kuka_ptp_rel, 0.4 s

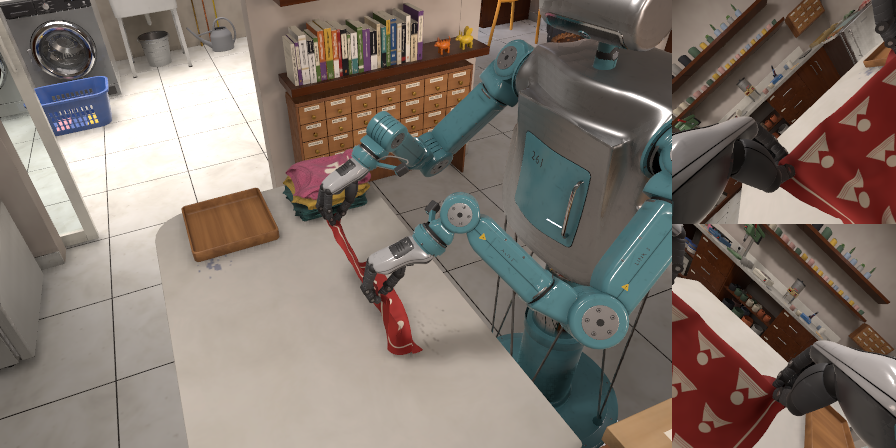R joints 40 17 -24 113 12 -89 28, 564 -160 196, 21 5 -98, 98 5 21, 0, tips 15 45 122, 22 56 125, 4 52 124. L joints 47 15 -41 108 8 -89 42, 562 83 182, 20 -5 -98, -98 5 -21, 0, tips 15 -45 122, 19 -57 125, 4 -55 124. Torso joints 322. Base. Camera 833 735 899, -23 -76 -61, -94 34 -7

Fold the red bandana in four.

R: PTP_REL {A1 1.43, A2 -1.28, A3 -0.45, A4 -8.50, A5 0.24, A6 5.39, A7 -1.39}
L: PTP_REL {A1 1.33, A2 -1.51, A3 0.13, A4 -8.56, A5 0.94, A6 5.14, A7 -1.59}
